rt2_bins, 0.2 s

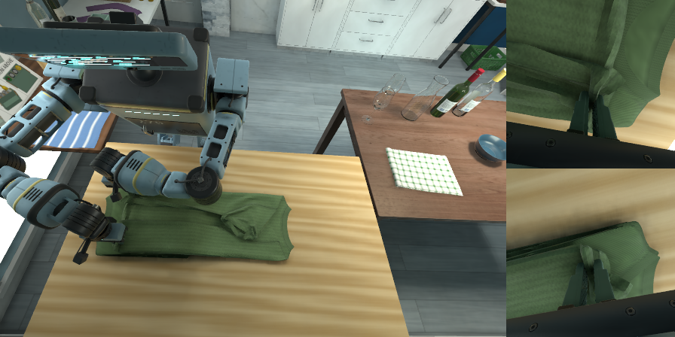R 505 -106 59, 1 1 -100, 1 -100 -1, 11. L 322 -110 59, 0 0 -100, 0 -100 0, 7. Base. Camera 692 288 890, -52 6 -85, -3 100 9

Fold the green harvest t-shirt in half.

0 128 127 129 128 128 128 225 128 127 129 128 128 128 146 128 128 128
